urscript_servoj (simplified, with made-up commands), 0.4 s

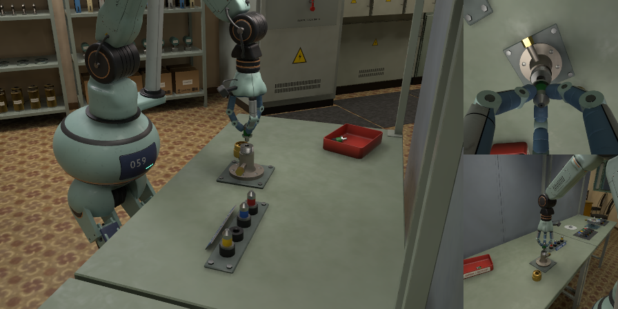R joints -10 12 113 -2 46 -133, 406 74 143, 0 0 -100, -81 59 0, 14, tips 0 -14 146, 13 8 146, -13 8 146. Torso joints 251. Base. Camera 1040 -801 546, -56 72 -41, 79 62 0
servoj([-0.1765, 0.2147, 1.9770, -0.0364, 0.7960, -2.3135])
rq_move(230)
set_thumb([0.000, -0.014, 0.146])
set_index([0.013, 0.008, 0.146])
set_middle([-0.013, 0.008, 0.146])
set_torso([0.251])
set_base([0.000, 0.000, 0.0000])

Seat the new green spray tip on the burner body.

servoj([-0.1743, 0.2336, 1.9845, -0.0367, 0.7694, -2.3149])
rq_move(255)
set_thumb([0.000, -0.003, 0.140])
set_index([-0.001, -0.001, 0.137])
set_middle([0.001, -0.001, 0.137])
